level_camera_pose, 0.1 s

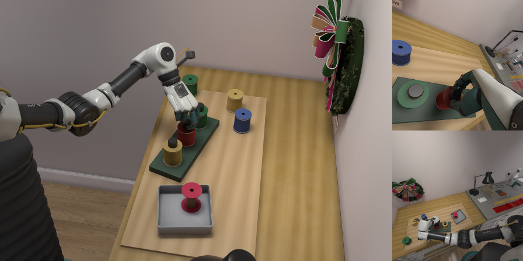R 3 945 1075, 0 100 1, 66 0 -75, 22, tips 14 28 124, 24 65 126, 6 65 125, -10 43 56, -22 42 51. Base. Camera 1945, 2 67 74, 100 -3 0
R501736519500600501566500425022t500500500i500500500m500500500r500500500l500500500 B500500500

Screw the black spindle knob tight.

R501737519500600500543500410022t501499500i500501500m499500500l501499501
